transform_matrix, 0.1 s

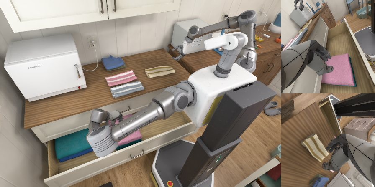R 615 -139 638, 63 52 -58, -75 19 -64, 49, tips 13 18 134, 24 83 135, 7 83 135, -11 84 131. L 330 470 368, 3 -9 -100, -35 93 -9, 26, tips 15 -29 134, 25 -72 136, 6 -72 135, -11 -73 132. Base. Camera -358 633 1375, 63 -31 -71, -42 -91 3
right matrix: 0.219 -0.749 0.625 0.615 -0.835 0.187 0.517 -0.139 -0.504 -0.636 -0.584 0.638; gripper: 0.049; thumb: 0.013 0.018 0.134; index: 0.024 0.083 0.135; middle: 0.007 0.083 0.135; ring: -0.011 0.084 0.131
left matrix: -0.937 -0.347 0.031 0.330 -0.349 0.933 -0.086 0.470 0.001 -0.091 -0.996 0.368; gripper: 0.026; thumb: 0.015 -0.029 0.134; index: 0.025 -0.072 0.136; middle: 0.006 -0.072 0.135; ring: -0.011 -0.073 0.132
base: 0.000 0.000 0.000

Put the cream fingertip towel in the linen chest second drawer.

right matrix: -0.267 -0.747 0.608 0.618 -0.778 0.540 0.322 -0.151 -0.569 -0.387 -0.726 0.621; gripper: 0.048; index: 0.024 0.083 0.136
left matrix: -0.937 -0.347 0.031 0.330 -0.349 0.933 -0.086 0.470 0.001 -0.092 -0.996 0.368; index: 0.024 -0.072 0.135
